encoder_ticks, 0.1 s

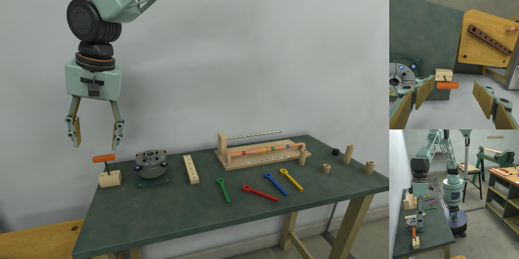R joints 29 41 76 -1 45 -119, 904 -497 1066, 26 -16 -95, 97 2 26, 96. Torso joints 75. Base. Camera 699 93 1325, -17 -90 -40, -98 21 -4
2381,2518,2911,2034,2560,697,96,75,0,0,2048

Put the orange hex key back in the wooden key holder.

done
